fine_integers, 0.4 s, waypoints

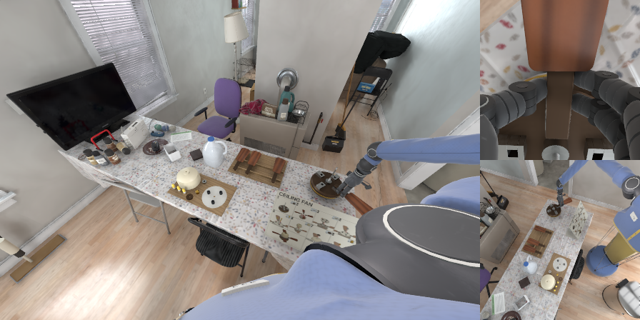R 402 -872 854, 1 1 -100, -9 100 0, 22, tips 0 -23 176, 15 21 178, -15 22 177. Base. Head -23 46. Camera 127 -44 1742, 64 -27 -72, -39 -92 -1
40156,-87231,85355,-1455,31236,88,2187,0,-2289,17619,1517,2141,17793,-1517,2155,17744,0,0,0,-3995,7986

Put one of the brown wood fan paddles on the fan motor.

40161,-87274,85262,-1455,31253,77,2745,0,-2632,17638,1517,2467,17842,-1517,2492,17774,0,-2,3,-3972,7990
